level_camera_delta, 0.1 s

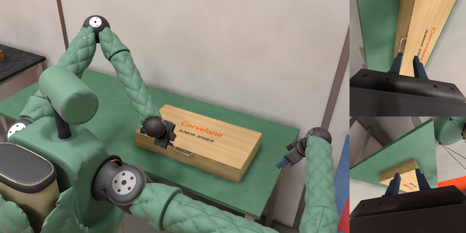R 434 962 1087, -37 85 37, -70 0 -72, 40. L -14 983 1263, 32 76 57, 37 -65 66, 30. Base. Camera 1172, 0 56 83, 100 0 0

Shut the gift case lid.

R500500500 L490474508491500505500 B500500500
